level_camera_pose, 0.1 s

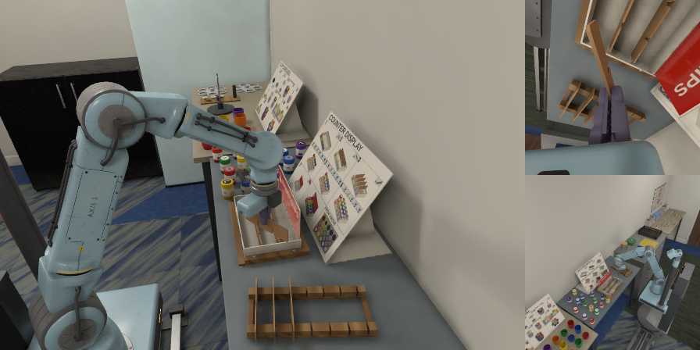R -13 552 691, 0 100 -1, 67 1 74, 2. Base. Camera 694, -2 52 85, 100 4 0
R497638423500600499567501574002 B500500500

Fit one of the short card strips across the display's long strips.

R492639431500600500555500584000
